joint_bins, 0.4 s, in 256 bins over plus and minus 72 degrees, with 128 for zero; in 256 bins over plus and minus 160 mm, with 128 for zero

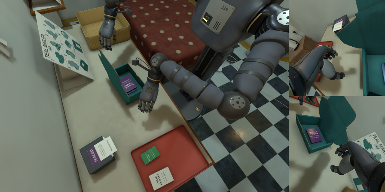R joints 48 68 -51 105 81 -57 -8, 528 -304 966, 0 0 -100, 79 61 0, 44, tips 15 18 124, 21 76 125, 4 76 125, -13 77 121, -27 78 110. L joints 70 25 -88 101 36 -101 110, 542 97 909, 0 0 -100, -80 -59 0, 68, tips 15 -6 125, 21 -89 126, 4 -89 125, -12 -88 122, -28 -90 109. Torso joints 730. Camera 714 338 1513, -27 -39 -88, -85 52 3

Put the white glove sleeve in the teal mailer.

128 128 128 128 128 128 128 117 128 128 128 128 128 128 128 128 128 128 128 128 128 128 128 126 144 132 115 130 135 130 174 128 130 128 128 130 128 128 130 128 128 128 128 128 128 128 128
